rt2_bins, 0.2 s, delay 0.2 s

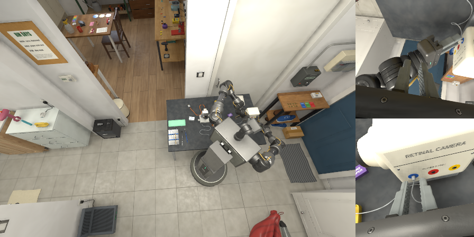R 623 99 100, 40 62 -67, 84 -54 0, 19. L 493 80 247, 42 -54 -73, 74 67 -8, 16. Base. Camera -541 -51 1779, 25 38 -89, 80 -60 -3

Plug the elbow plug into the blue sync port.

0 121 116 135 128 128 128 212 128 128 128 128 128 128 218 128 128 128
